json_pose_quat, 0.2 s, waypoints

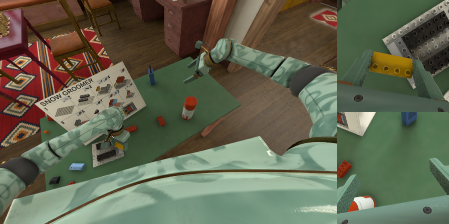R 567 -235 224, 30 57 -76, 89 -46 0, 110. L 308 196 72, -28 22 -93, 61 80 0, 62. Base. Camera 113 -15 686, 47 -11 -88, -23 -97 0
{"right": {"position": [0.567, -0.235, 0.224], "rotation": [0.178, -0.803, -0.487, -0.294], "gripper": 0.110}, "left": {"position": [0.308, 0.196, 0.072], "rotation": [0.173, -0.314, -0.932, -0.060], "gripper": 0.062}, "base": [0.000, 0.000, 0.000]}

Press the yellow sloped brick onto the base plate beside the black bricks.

{"left": {"position": [0.309, 0.226, 0.073], "rotation": [0.177, -0.385, -0.902, -0.081], "gripper": 0.052}}
